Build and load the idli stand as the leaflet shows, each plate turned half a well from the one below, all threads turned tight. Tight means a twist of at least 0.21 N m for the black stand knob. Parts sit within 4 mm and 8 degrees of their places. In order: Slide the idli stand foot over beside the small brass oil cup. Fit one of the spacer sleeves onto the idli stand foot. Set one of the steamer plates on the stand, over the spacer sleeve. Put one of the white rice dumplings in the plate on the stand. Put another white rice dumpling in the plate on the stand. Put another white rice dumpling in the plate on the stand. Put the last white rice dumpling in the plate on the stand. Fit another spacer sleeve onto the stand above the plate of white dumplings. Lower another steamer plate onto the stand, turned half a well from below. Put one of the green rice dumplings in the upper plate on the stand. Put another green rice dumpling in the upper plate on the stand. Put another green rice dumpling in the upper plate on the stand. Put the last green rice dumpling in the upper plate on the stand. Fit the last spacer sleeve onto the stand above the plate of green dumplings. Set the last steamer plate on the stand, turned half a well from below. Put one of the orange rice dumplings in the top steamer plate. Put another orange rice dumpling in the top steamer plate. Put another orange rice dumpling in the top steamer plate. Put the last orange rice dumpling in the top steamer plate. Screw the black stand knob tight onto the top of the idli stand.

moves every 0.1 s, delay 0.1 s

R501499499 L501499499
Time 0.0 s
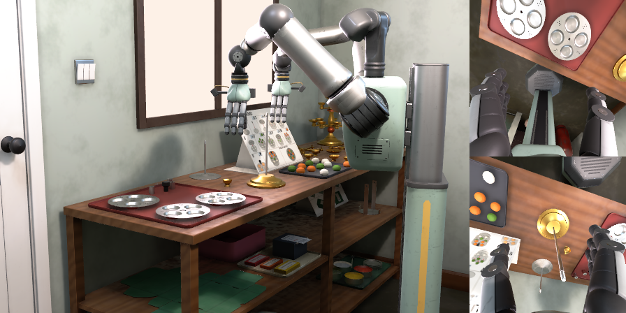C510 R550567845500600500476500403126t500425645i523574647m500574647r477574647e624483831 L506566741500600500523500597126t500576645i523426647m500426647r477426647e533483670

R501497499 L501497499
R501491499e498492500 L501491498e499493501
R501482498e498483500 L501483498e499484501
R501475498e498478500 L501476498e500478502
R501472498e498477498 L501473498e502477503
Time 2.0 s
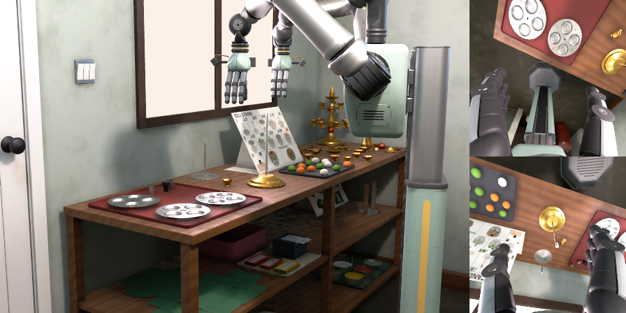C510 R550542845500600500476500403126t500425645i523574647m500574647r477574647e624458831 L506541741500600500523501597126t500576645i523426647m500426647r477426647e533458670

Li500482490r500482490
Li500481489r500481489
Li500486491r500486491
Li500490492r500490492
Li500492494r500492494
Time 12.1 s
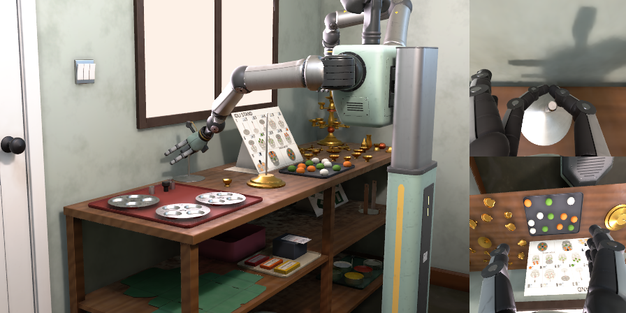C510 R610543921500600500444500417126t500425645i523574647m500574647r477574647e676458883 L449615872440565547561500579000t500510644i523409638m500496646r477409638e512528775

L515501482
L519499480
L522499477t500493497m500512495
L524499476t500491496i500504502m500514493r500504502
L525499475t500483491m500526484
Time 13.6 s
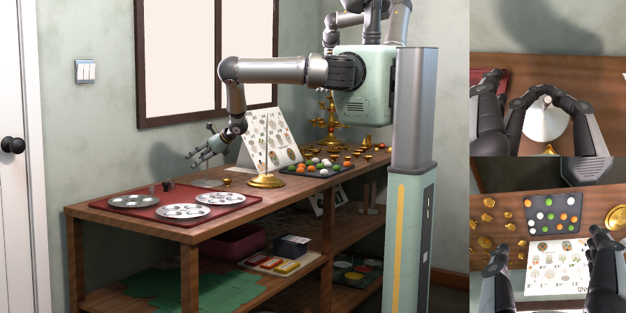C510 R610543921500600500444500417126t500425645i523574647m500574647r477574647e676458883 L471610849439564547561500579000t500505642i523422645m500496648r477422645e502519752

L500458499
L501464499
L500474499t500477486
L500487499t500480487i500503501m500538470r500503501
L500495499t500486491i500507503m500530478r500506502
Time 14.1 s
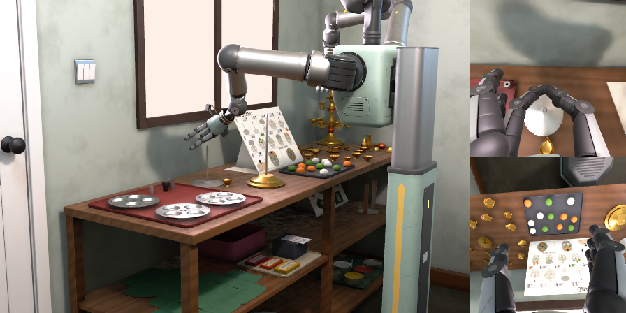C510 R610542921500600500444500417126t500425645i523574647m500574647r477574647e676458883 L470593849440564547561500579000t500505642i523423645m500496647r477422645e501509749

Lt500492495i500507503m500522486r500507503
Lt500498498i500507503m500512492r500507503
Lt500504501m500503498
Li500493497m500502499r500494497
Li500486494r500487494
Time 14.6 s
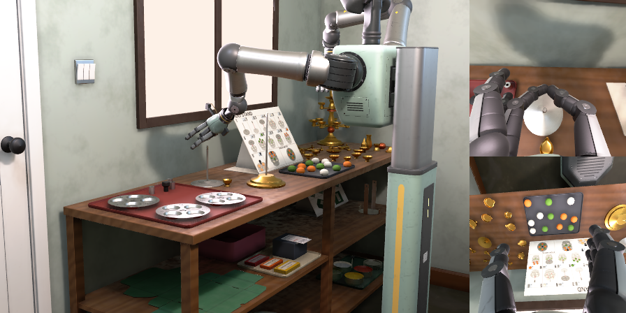C510 R610542921500600500444500417126t500425645i523574647m500574647r477574647e676458883 L470592849440564547561500579000t500508642i523431649m500495647r477431649e501509749

Lt500502500i500484493r500484493
Lt500501500i500487494r500487494
Li500492495r500492495
L495499492500495500500t500502500i500494496m500500499r500495496
L486500480500487500500t500509501i500491494m500491500r500491494
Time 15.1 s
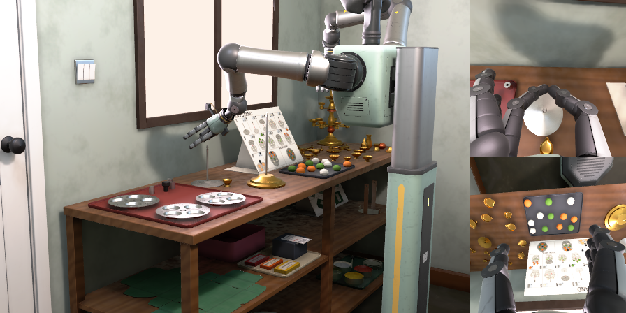C510 R610542921500600500444500417126t500425645i523574647m500574647r477574647e676458883 L470593849439564547561500579000t500510643i523413640m500495647r477413640e501509749

L477504469500479500500t500517502i500487491m500481501r500489492
L469511459500472500500t500517501i500488491m500479501r500490492
L465520457500468500500t500512501m500485500r500492493
L466531459500466500500m500493499r500495496
L470540463499466500500r500498499
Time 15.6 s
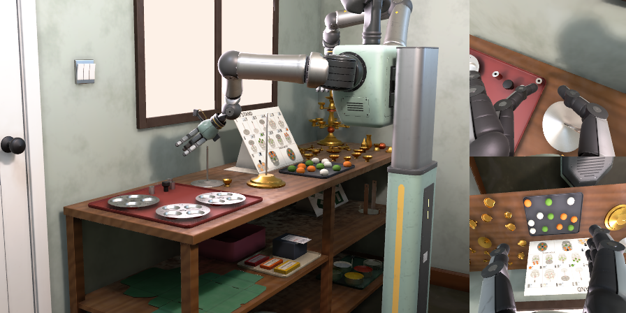C510 R610542921500600500444500417126t500425645i523574647m500574647r477574647e676458883 L455599830425564515519499598035t500527644i523398630m500474647r477400630e502515752

L474544467499468500500t500501500m500500499r500499500
L480542475500473500500t500499500m500501500r500499500
L488536483500482500500t500499500
L495524490500490500500
L498510494m500501500
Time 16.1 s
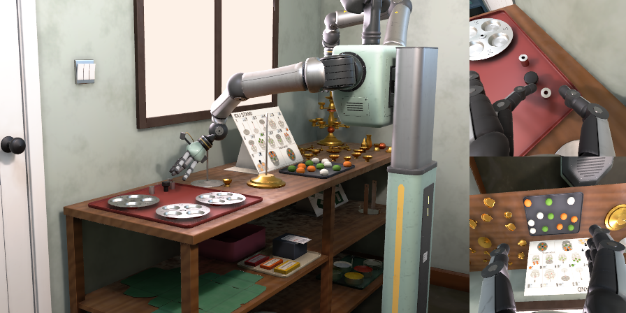C510 R610543921500600500444500417126t500425645i523574647m500574647r477574647e676458883 L444620817427565480473500596036t500528644i523397629m500474647r477398630e509534768

L500501498
hold
hold
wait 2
L500509499m500502500
L501518500t500496501m500505500
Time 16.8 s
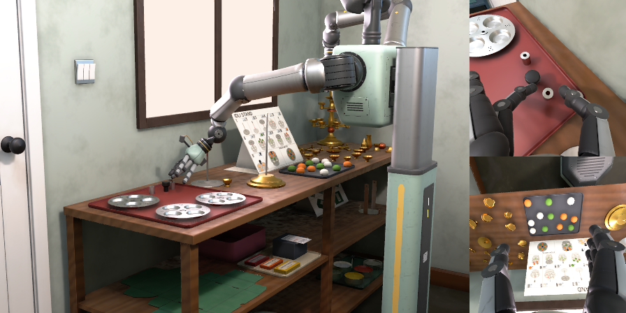C510 R610543921500600500444500417126t500425645i523574647m500574647r477574647e676458883 L444622816427565478472500596035t500527644i523397629m500475647r477399630e510536770

L501520500
L501515500t500496500m500505500
L500508498t500495500m500505500
Lt500495500m500505500
Lt500495500m500505500
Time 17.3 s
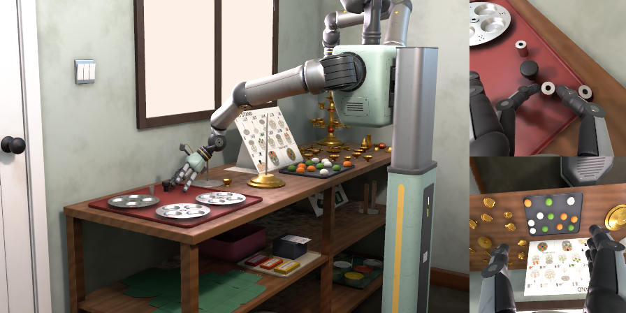C510 R610543921500600500444500417126t500425645i523574647m500574647r477574647e676458883 L443630816427565478472500596025t500523645i523397629m500481647r477399630e513541772

Lt500495500m500505500
L501499499t500497499m500504498
Lt500492497i500503503m500513495r500501501
Lt500486494i500506505m500522490r500504504
L501496499t500484493i500506505m500523489r500507506
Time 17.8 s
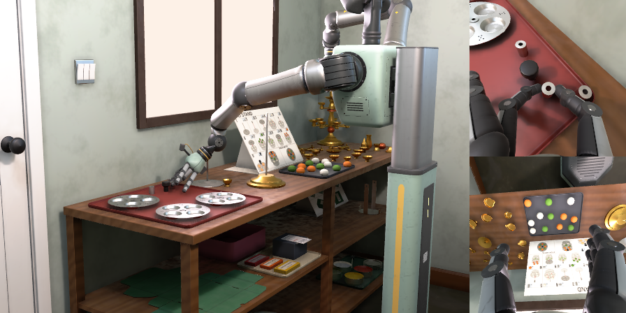C510 R610542921500600500444500417126t500425645i523574647m500574647r477574647e676458883 L443630816427565478472500596018t500520645i523398630m500484646r477399631e513541772

L502483499500501501500i500506505m500524489r500508506
L503469501500504501500i500506505r500507505
L507460507500512500500i500506505r500506504
L512456512500521500500i500506504r500507504
L516453515500526500500r500507504e481456465
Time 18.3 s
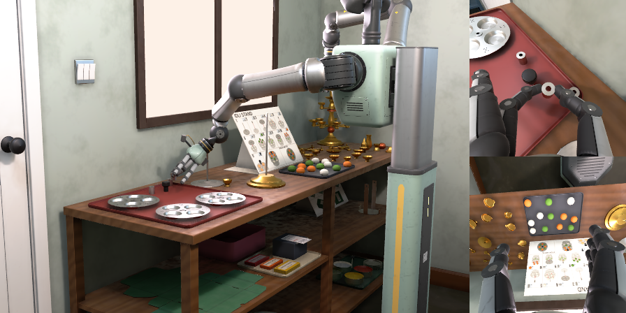C510 R610543921500600500444500417126t500425645i523574647m500574647r477574647e676458883 L445619819425564485480500598016t500518644i523407637m500485646r477409638e508533767

L519451518500529500500i500503502r500506504
L523451525500532500500i500504503r500506503
L526457530500532500500
L530465535500532500500i500501501r500502501
L533476539500532500500i500498499r500503501
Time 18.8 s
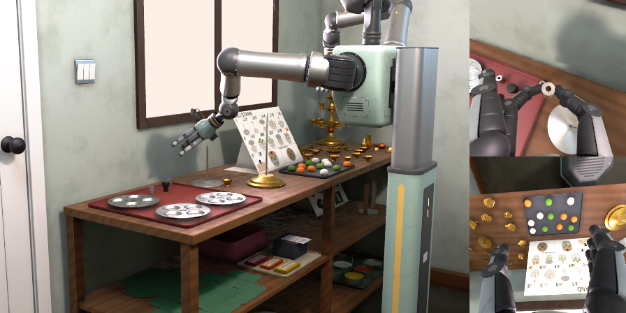C510 R610542921500600500444500417126t500425645i523574647m500574647r477574647e676458883 L456594832427564526534501594016t500518644i523413641m500485646r477419644e501510747

L530487537501529500500
L523494530501522500500
L514499519501514499500
L506499508
hold
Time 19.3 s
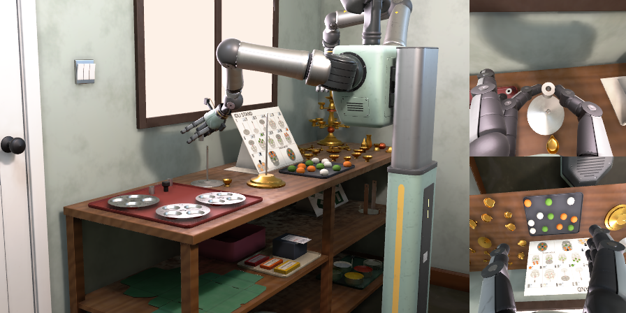C510 R610543921500600500444500417126t500425645i523574647m500574647r477574647e676458883 L470588850446564555571500570016t500518644i523411640m500485646r477422645e501505742

hold
hold
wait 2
L500500499
L500501499
hold
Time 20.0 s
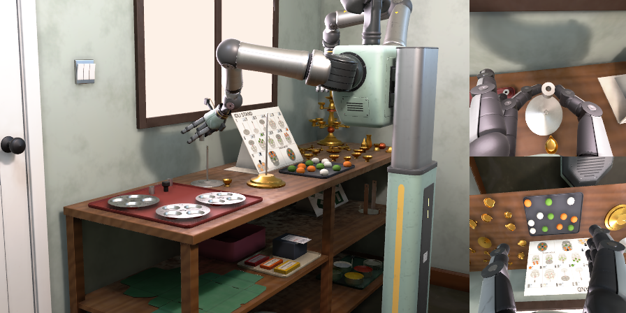C510 R610542921500600500444500417126t500425645i523574647m500574647r477574647e676458883 L470588850447564555572500570016t500518644i523411640m500485646r477422645e501505742

hold
L501499497
L507501492
L512503487
L513505485
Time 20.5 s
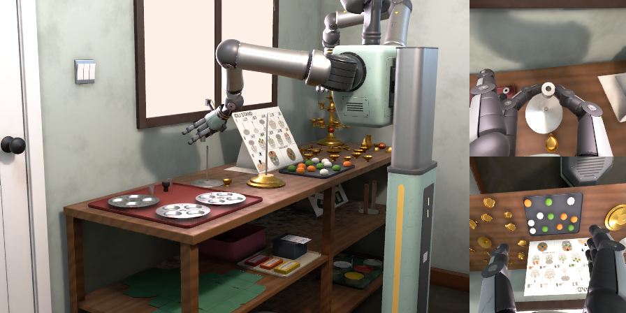C510 R610543921500600500444500417126t500425645i523574647m500574647r477574647e676458883 L472589848447564555572500570016t500518644i523411640m500485646r477422645e501505741

L511505486e499500495
L507506491
L503506496
L501507499
L500506499
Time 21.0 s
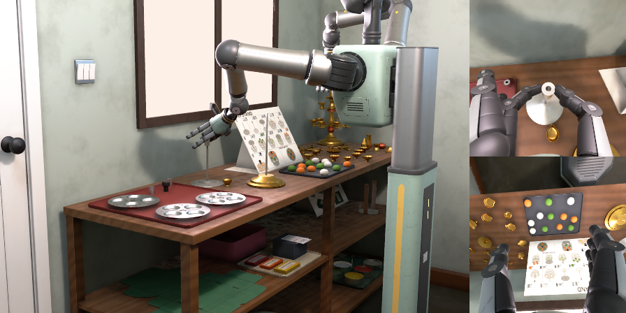C510 R610542921500600500444500417126t500425645i523574647m500574647r477574647e676458883 L476592844447564555572500570016t500518644i523411640m500485646r477422645e500506738

hold
hold
hold
hold
L500513499
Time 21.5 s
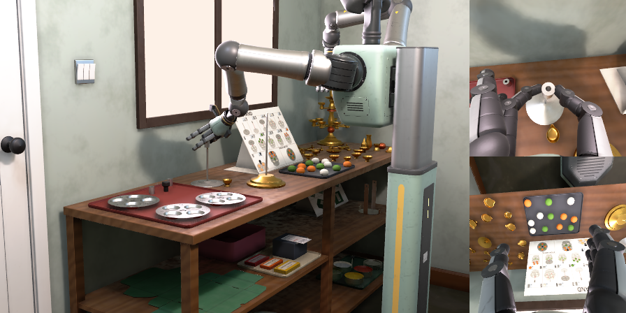C510 R610542921500600500444500417126t500425645i523574647m500574647r477574647e676458883 L476593844447564555572500570016t500518644i523411640m500485646r477422645e500507739

L500527499
L500536499
L500538499
L500540499
L501540499
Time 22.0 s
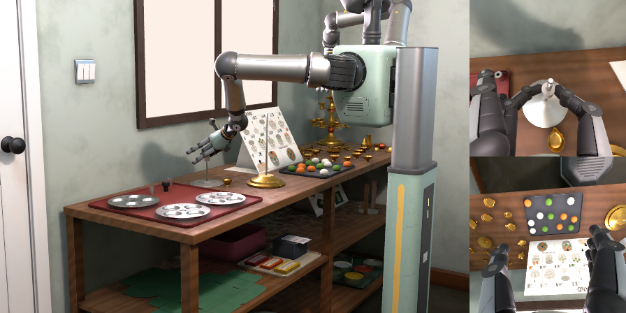C510 R610542921500600500444500417126t500425645i523574647m500574647r477574647e676458883 L475610844447564555571500570016t500518644i523411640m500485646r477422645e500515742

L501538499
L501534499
L501525498
L501515498
L500506499
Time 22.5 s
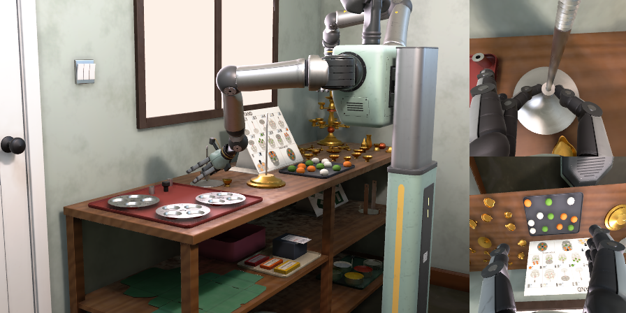C510 R610543921500600500444500417126t500425645i523574647m500574647r477574647e676458883 L476627844446564555571500570016t500518644i523411640m500485646r477422645e501527747

hold
hold
hold
hold
Ri500505498r500505498
Ri500514493r500514493
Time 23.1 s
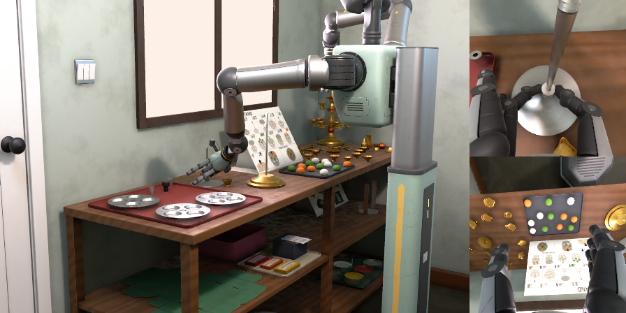C510 R610542921500600500444500417126t500425645i523574647m500574647r477574647e676458883 L476628844447564555572500570016t500518644i523411640m500485646r477422645e501528747

Ri500523487r500523487
hold
Ri500513491r500513491
Ri500509493r500509493
hold
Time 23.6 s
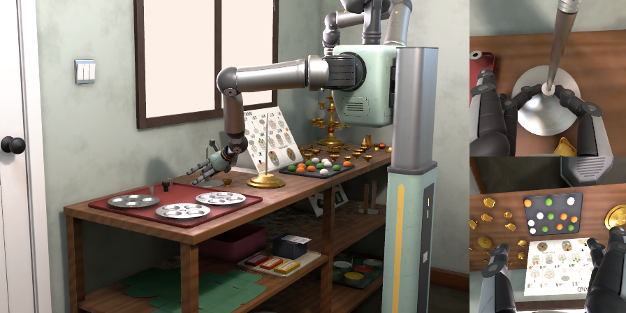C510 R610542921500600500444500417126t500424645i523598633m500574647r477598633e676458883 L476628844447564555572500570016t500518644i523411640m500485646r477422645e501528747

hold
hold
R501499499
R503500500
R505500501500501501500
R508501501499501502500
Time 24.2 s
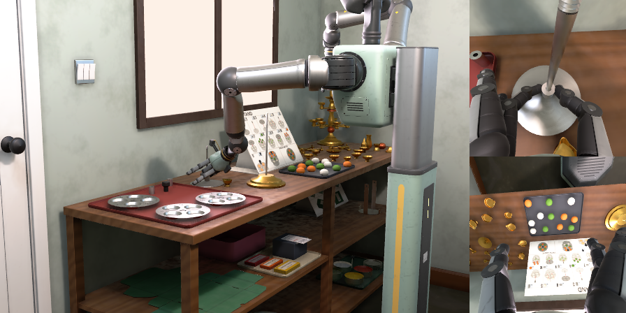C510 R611543921499600500444500417126t500424645i523603629m500574647r477603629e677458883 L476628844447564555572500570016t500518644i523411640m500485646r477422645e501528747

R511502502499501503500
R513504503499501503500
R514505504499501503500
R515507504498502504500
R516509503498502504500
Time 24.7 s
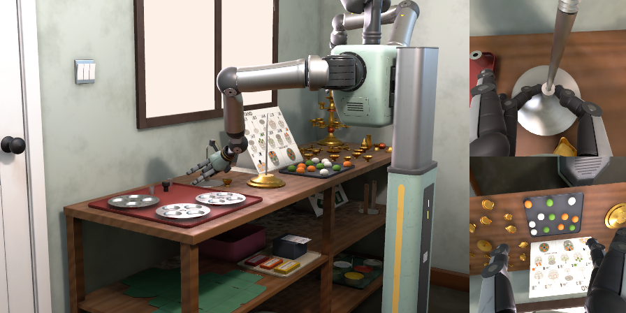C510 R617545924494600498443495418126t500424645i523603629m500574647r477603629e683462883 L476628844447564555572500570016t500518644i523411640m500485646r477422645e501528747

R516511502498501504500
R515514500497500505500
R514517499497500506500
R512520498497499506500
R510523495496498507500
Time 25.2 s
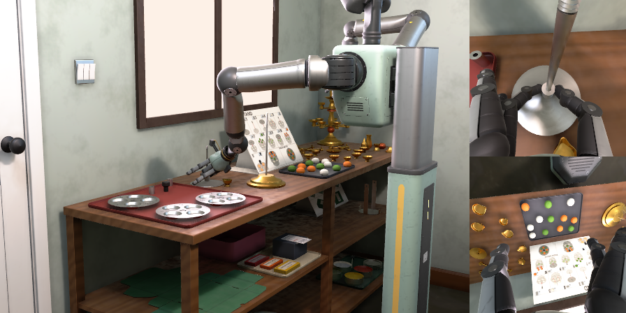C510 R625553925484598493442485420126t500424645i523603629m500574647r477603629e695472885 L476628844447564555572500570016t500518644i523411640m500485646r477422645e501528747

R506525493495497507500e517530507
R501527490495496507500e515534509
R497528488495495507500e512535510 Le501498504
R492529485495494507500e509536511
R486529482495492507500e503538514
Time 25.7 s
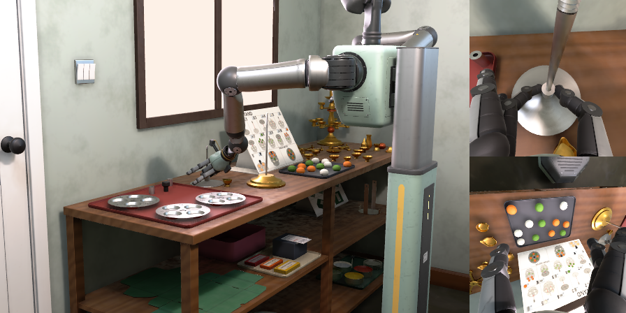C510 R626568921472594482452470418126t500424645i523603629m500574647r477603629e705488888 L476628844447564555572500570016t500518644i523411640m500485646r477422645e501528748

R481529478496490508500e499539514
R476528476496489508500e495538515
R473525474497487507500e489538517
R470522472498486507500e486535517
R468519470498485507500e481530517
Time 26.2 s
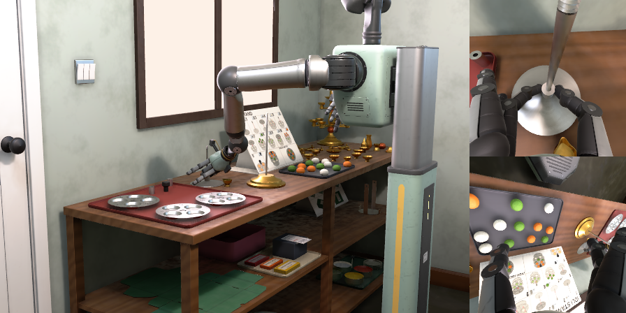C510 R613583909465588468474458413126t500424645i523603629m500574647r477603629e704508895 L476628844447564555572500570016t500518644i523411640m500485646r477422645e501527748

R467516470499484506500e476525519
R467514468501482506500
R467511468502481506500
R470508469503482505500e467513517 Le499501501
R472506471504482504500e465506516 Le500501501
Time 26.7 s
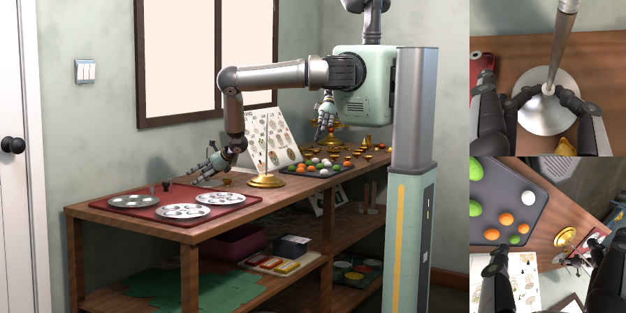C510 R595592892467584457509457410126t500424645i523603629m500574647r477603629e692521904 L476628844447564555572500570016t500518644i523411640m500485646r477422645e501527748

R475503473506481503500e464500515
R479503475507481503500e465497514
R482501479508481502500e464493512
R485501482509482501500e464488509
R488501486509483501500e468485508
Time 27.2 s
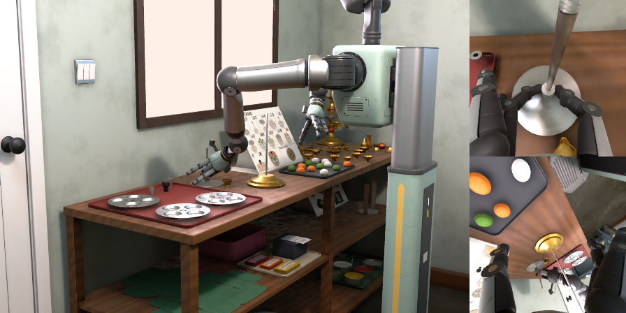C510 R583594880479588458542469415126t500424645i523603629m500574647r477603629e673521911 L476628844447564555571500570016t500518644i523411640m500485646r477422645e501527748

R491500490510484501500e471482505
R494499494511485500500e472479503
R496498498511486499500e473477501
R497498501510487499500e475477499
R499497504510488499500e477477497
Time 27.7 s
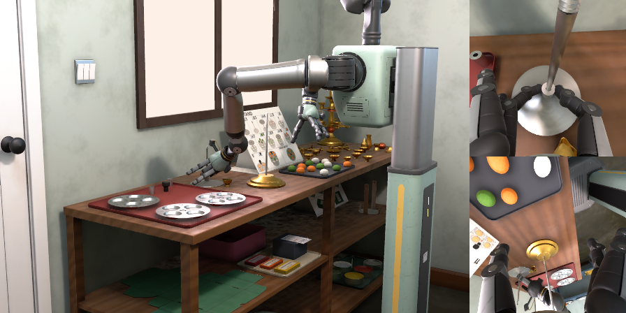C510 R579594877490595471565485426126t500424645i523603629m500574647r477603629e658511913 L476628844446564555571500570016t500518644i523411640m500485646r477422645e501528748

R501496506511489498500e480477497
R502496508510491498500e481478495
R502495509509492498500e485479495
R502495510509493498500e487480495
R502495509508494498500e489482495
